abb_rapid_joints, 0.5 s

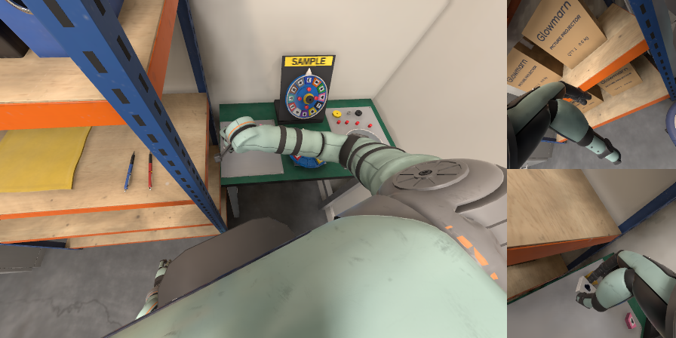R joints 35 38 -49 115 45 -99 92, 451 -120 362, 1 0 -100, 100 5 1, 10, tips 13 24 104, 13 56 105, 5 37 56. L joints -29 16 -20 89 -19 -20 45, 177 244 80, -1 0 -100, -100 0 1, 81, tips 13 10 103, 18 -89 104, 3 -90 105. Torso joints 270. Base. Camera 102 -28 903, 39 -22 -89, -42 -91 4
T_ROB_R: MoveAbsJ [35.4,37.9,-49.4,115.1,44.8,-98.5,92.0], vmax, fine, tool0;
T_ROB_R: g_MoveTo 9.5;
T_ROB_R: Set_thumb [12.8,24.1,104.3];
T_ROB_R: Set_index [12.7,55.6,105.3];
T_ROB_R: Set_middle [5.3,36.8,56.3];
T_ROB_L: MoveAbsJ [-29.1,15.7,-20.2,88.6,-19.4,-20.1,44.9], vmax, fine, tool0;
T_ROB_L: g_MoveTo 80.6;
T_ROB_L: Set_thumb [12.7,10.4,103.3];
T_ROB_L: Set_index [17.8,-89.0,104.3];
T_ROB_L: Set_middle [3.4,-89.5,105.2];
Set_torso [269.9];
Set_base [0.0,0.0,0.0];

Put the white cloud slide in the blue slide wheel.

T_ROB_R: MoveAbsJ [33.9,66.4,-51.8,121.5,63.9,-53.8,33.9], vmax, fine, tool0;
T_ROB_R: g_MoveTo 0.0;
T_ROB_R: Set_thumb [13.8,35.5,101.4];
T_ROB_R: Set_index [14.5,44.3,102.3];
T_ROB_R: Set_middle [5.3,37.3,53.1];
T_ROB_L: Set_thumb [12.8,10.3,103.3];
T_ROB_L: Set_middle [3.4,-89.5,105.3];
Set_base [-0.1,0.0,0.0];
